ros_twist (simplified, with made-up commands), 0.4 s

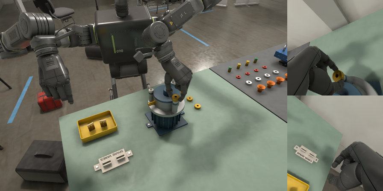R 564 -221 1049, 0 1 -100, 97 26 0, 7, tips 15 31 124, 15 63 125, 6 44 74, -10 40 66, -22 39 60. L 562 128 983, 0 0 -100, -78 -63 0, 13, tips 16 -26 125, 15 -64 126, 7 -45 63, -10 -43 56, -22 -42 51. Base. Camera 1037 -51 1417, -76 10 -65, 17 98 -5

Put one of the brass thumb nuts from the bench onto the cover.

right_twist: {linear: {x: 0.000, y: 0.001, z: 0.000}, angular: {x: 0.00, y: 0.00, z: 0.00}}
right_gripper: {position: 0.007}
right_thumb: {thumb_x: 0.000, thumb_y: 0.000, thumb_z: 0.000}
right_index: {index_x: 0.000, index_y: 0.000, index_z: 0.000}
right_middle: {middle_x: 0.000, middle_y: 0.000, middle_z: 0.000}
right_ring: {ring_x: 0.000, ring_y: 0.000, ring_z: 0.000}
right_little: {little_x: 0.000, little_y: 0.000, little_z: 0.000}
left_twist: {linear: {x: 0.000, y: -0.003, z: -0.001}, angular: {x: -0.02, y: -0.01, z: -1.94}}
left_gripper: {position: 0.000}
left_thumb: {thumb_x: 0.000, thumb_y: 0.000, thumb_z: 0.000}
left_index: {index_x: 0.000, index_y: 0.000, index_z: 0.000}
left_middle: {middle_x: 0.000, middle_y: 0.000, middle_z: 0.000}
left_ring: {ring_x: 0.000, ring_y: 0.000, ring_z: 0.000}
left_little: {little_x: 0.000, little_y: 0.000, little_z: 0.000}
cmd_vel: {linear: {x: 0.000, y: 0.000}, angular: {z: 0.000}}
